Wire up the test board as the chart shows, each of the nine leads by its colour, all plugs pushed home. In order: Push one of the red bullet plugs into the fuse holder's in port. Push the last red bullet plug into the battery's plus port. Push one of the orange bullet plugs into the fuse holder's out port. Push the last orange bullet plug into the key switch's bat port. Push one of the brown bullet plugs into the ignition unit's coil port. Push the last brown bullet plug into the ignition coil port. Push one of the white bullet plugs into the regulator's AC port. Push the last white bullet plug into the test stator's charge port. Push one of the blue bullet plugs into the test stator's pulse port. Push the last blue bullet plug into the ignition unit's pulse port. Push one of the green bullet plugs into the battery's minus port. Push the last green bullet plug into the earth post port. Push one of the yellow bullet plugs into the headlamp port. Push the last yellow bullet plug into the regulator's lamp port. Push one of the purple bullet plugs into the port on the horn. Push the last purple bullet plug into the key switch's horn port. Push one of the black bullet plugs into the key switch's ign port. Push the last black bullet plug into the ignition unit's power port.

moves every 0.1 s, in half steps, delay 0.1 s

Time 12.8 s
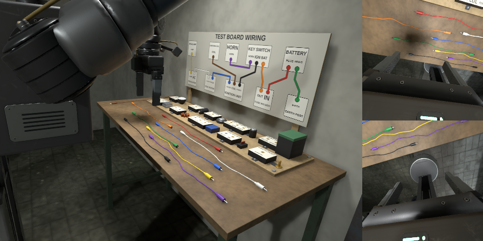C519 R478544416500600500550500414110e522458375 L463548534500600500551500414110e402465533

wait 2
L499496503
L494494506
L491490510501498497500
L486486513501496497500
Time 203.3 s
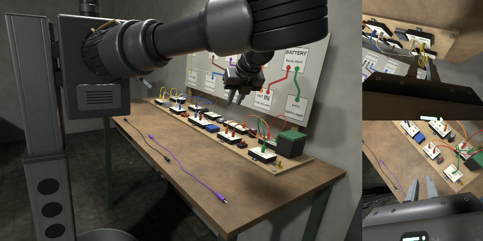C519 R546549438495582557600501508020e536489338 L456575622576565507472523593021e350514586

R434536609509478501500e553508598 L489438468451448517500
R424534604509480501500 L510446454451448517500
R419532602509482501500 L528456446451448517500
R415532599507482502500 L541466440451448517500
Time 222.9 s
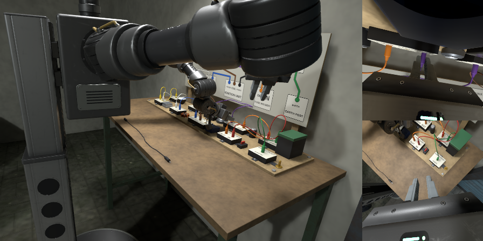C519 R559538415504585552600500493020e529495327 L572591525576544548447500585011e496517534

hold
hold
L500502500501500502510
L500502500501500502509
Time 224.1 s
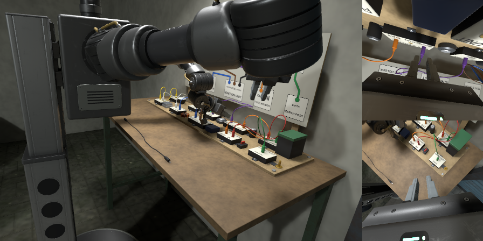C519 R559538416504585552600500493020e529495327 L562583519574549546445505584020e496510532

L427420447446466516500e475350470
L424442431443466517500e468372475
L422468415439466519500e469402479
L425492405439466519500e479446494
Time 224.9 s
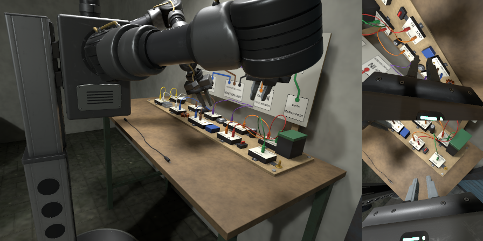C519 R559538415504585552600500493020e529495327 L534566489547587518415539535020e490474527

L428510400438468517500
L427510398438468517500
L427510398438468517500
L429508397438468517500
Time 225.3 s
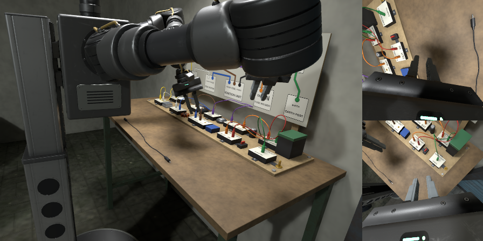C519 R559538415504585552600500493020e529495327 L517568465536592484407535493020e491482533

L432516399438468517500
L432528401438468517500
L435548414446472514500
L444570435459480510500
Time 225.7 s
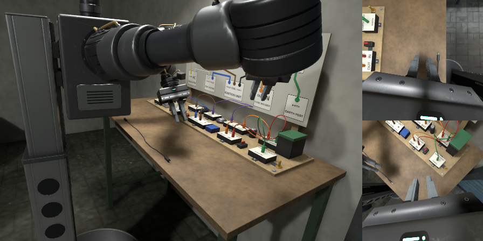C519 R559538415504585552600500493020e529495327 L505571447534584457409517463020e495500535

L460576459475488507500
L475568477487494505500
L488550489
L497532497
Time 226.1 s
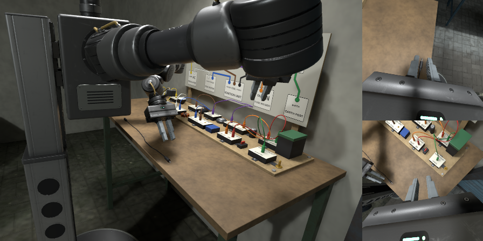C519 R559538415504585552600500493020e529495327 L495586434535572441414499448020e495527534

L497518499
L500510500
hold
hold
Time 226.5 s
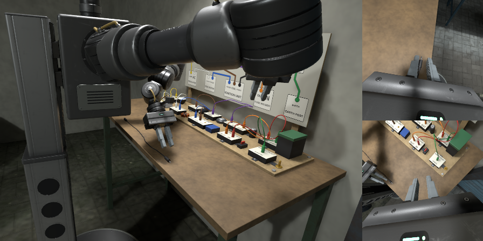C519 R559538415504585552600500493020e529495327 L494591433535572440414499448020e493534535

hold
hold
L498520501499500498500
L496540501
L496544501
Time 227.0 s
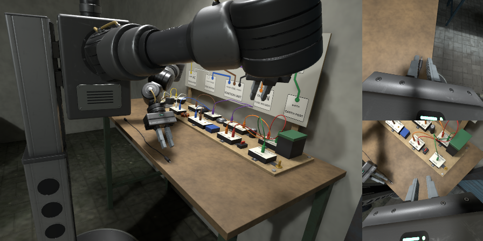C519 R559538415504585552600500493020e529495327 L495592433536572440414500448020e492536535

L498536501
L500528500
L498522501
L500514500
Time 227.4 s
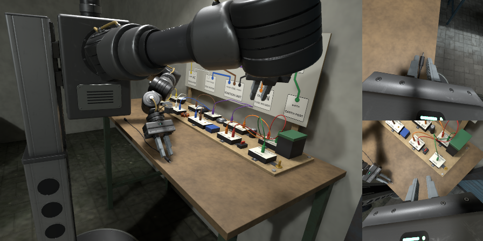C519 R559538415504585552600500493020e529495327 L494601433536572440414500448020e488547538

L500508500
hold
hold
hold
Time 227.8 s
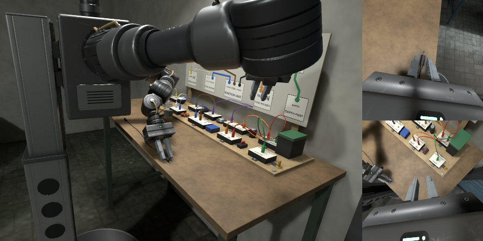C519 R559538415504585552600500493020e529495327 L494603433536572440414500448020e487549538

L498500501500500500480
hold
hold
hold
hold
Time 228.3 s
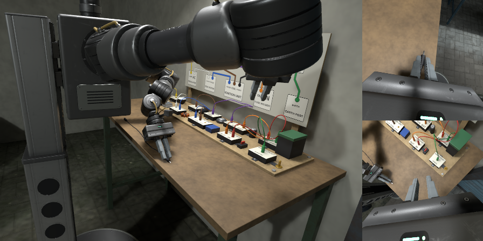C519 R559538415504585552600500493020e529495327 L494603434536572440414500448011e487549538

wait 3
L500470500e520458491
L503438503504504499500
L513412513513512494500
L528404526524520490500
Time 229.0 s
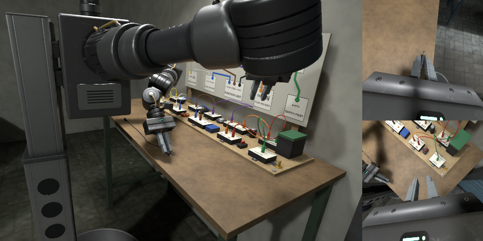C519 R559538415504585552600500493020e529495327 L494596434536572440414501449011e490541537

L550418548539530485500
L569442567549538481500
L580468580552542480500e495392510
L583486584550542481500e491416510
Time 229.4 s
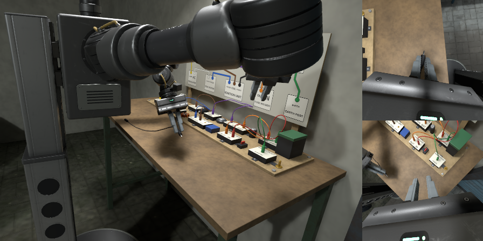C519 R559538415504585552600500493020e529495327 L506579445532583455406523475011e496510535

L585492583550542481500
L585492581550542481500
L585492583550542479500
L585492583550542479500
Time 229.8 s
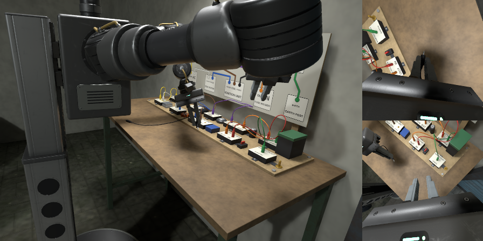C519 R559538415504585552600500493020e529495327 L524577463534592478409537516011e494495536

L583494584550540479500
L583494582552540478500e497462478
L585494583552542478500
L587492582552542478500
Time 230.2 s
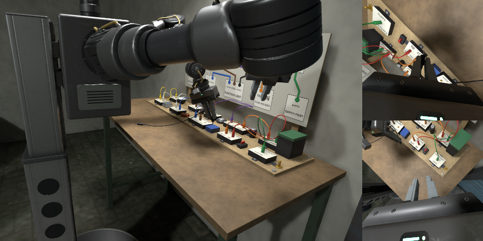C519 R559538415504585552600500493020e529495327 L541576481543590500425536556011e493487533

L585494583550542479500
L586494585552542478500
L584494585550542479500e499498503
L586496585548540479500e499504509
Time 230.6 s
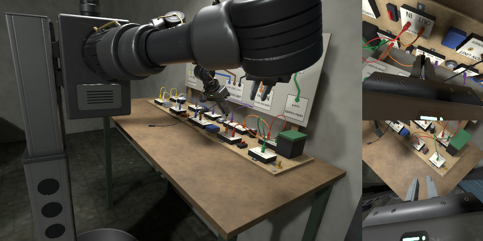C519 R559538415504585552600500493020e529495327 L557575496556582515448521583011e493485531

L580506578535532484500e501526527
L570524569521520488500e502552542
L545540546510510492500e504564537
L520548523e504558524
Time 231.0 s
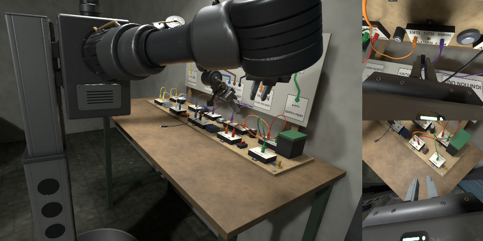C519 R559538415504585552600500493020e529495327 L574576513568571521470501595011e493490536

L506540504e503544514
L500524500
L497514497
L500508500
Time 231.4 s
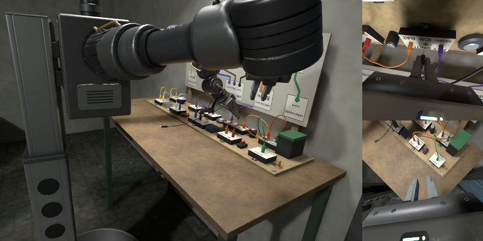C519 R559538415504585552600500493020e529495327 L576584516569569521471500596011e494499539

L500504500
hold
hold
hold
hold
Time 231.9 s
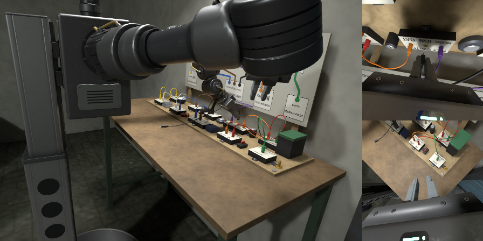C519 R559538415504585552600500493020e529495327 L576585516569569521471500596011e494500539

hold
hold
L498500501
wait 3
L501510502
L501520504501500502500
L501524502
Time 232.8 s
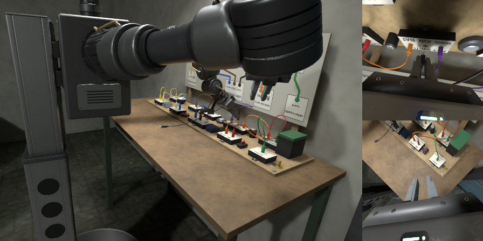C519 R559538415504585552600500493020e529495327 L576586516569569521471500596011e494500539

L501520502
L498520501
L498522501
L498526501
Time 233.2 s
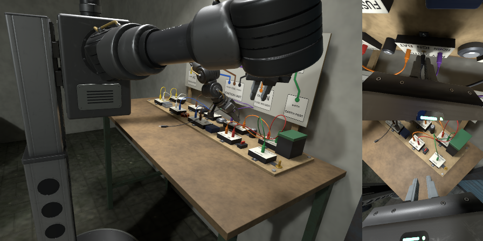C519 R559538415504585552600500493020e529495327 L576590516569569521471500596011e494504539

L498526501e498524505
L498526501e500526506
L499526503e497526510
L499514503
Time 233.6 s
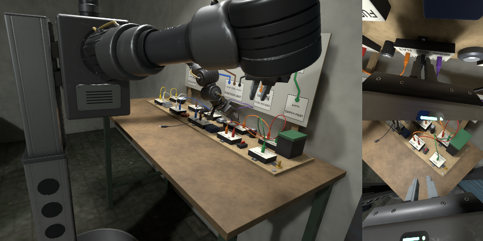C519 R559538415504585552600500493020e529495327 L576592516570568521471500596011e494507539

L498508501
L498506501
hold
hold
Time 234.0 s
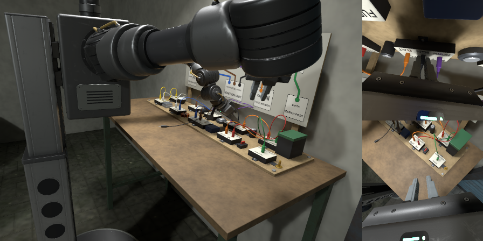C519 R559538415504585552600500493020e529495327 L577593516570569521471500596011e494508540

hold
L498506501499500503510
L498506501499500503509
hold
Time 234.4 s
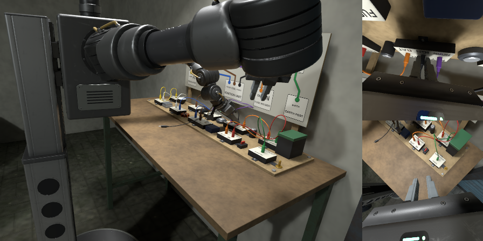C519 R559538415504585552600500493020e529495327 L577593516570569521471500596011e494508540

hold
L489488498
L472466493
L461438490
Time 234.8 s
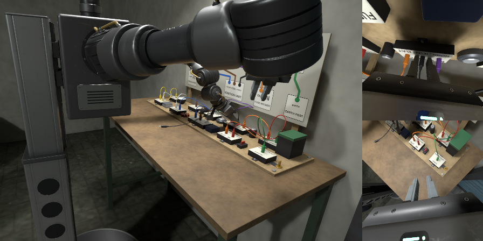C519 R559538415504585552600500493020e529495327 L576593516569570521471500596020e494508541

L458414489
L463398490
L471392491e482414502
L478400493
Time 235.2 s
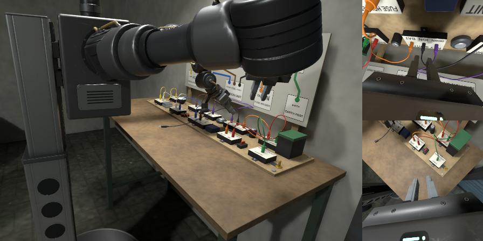C519 R559538415504585552600500493020e529495327 L568576514569569520471500596020e491495544

L484414495
L489442498
L496472499
hold
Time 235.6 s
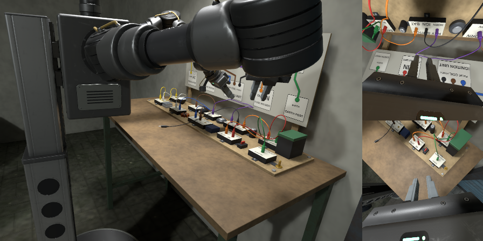C519 R559538415504585552600500493020e529495327 L564560512569569520471500596020e487482544

hold
hold
B500500505
L498500501 B500500518
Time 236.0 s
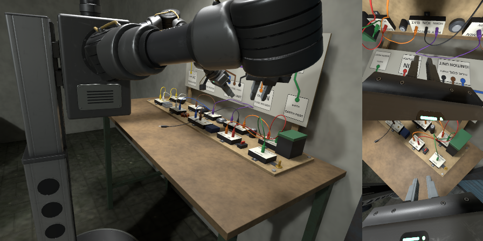C519 R559538415504585552600500493020e529495327 L564558512569570521471500596020e487481544

B500500535
R500500506 L498502507500500500500 B500500550
R499500509 B500500560
L498500505 B500500562
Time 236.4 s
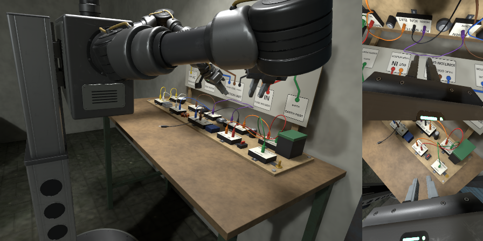C519 R561538428499585553600500502020e539495338 L556558526566570527462500592020e477481550

B500500558
B500500549
B500500535
B500500516
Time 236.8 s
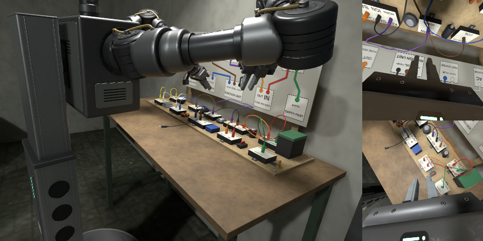C519 R561538455490585551598500520020e556495361 L539558550561570538447500585020e457481560

R502500495 L503500497
hold
hold
hold
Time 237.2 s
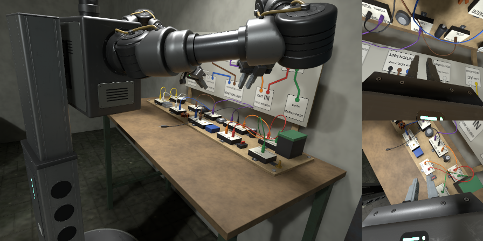C519 R561538459488585551597500522020e558495365 L536558553560570540444500583020e454481561

L499500503
hold
hold
R499500498
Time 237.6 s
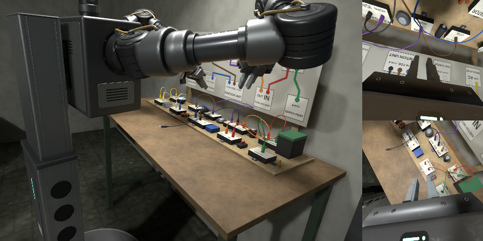C519 R561538459488585551597500522020e558495365 L536558553560570540444500583020e454481560

hold
hold
R475510521500494500500 L470494512494494500500
R447524541500486500500 L442488522487484498500
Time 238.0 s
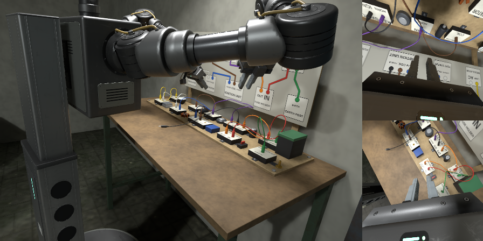C519 R561538458488585551597500522020e558495365 L537558552560570540444500583020e454481560

R419536566500468500500 L423484528473468495500
R404540577500452500500 L417484530460456495500
R399546581500442500500e532498601 L418482532454448495500
R399548581501438502500e529498615 L420484532452446495500e433470540
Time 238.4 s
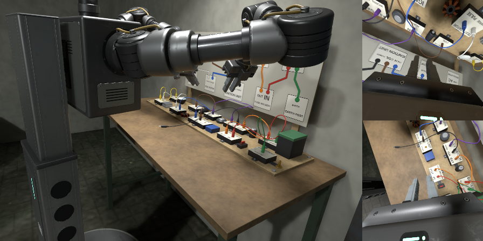C519 R548543468480585548593500538020e562495376 L525555556555574539432513572020e445478568

R399546581501438502500e525502629 L421484529452446495500e426462536
R399544581500438500500e516506640 L421482527452448495500e419474540
R398544579502440499500e504508647 L419482530452448495500
R399544581501440502500 L420482532452446495500
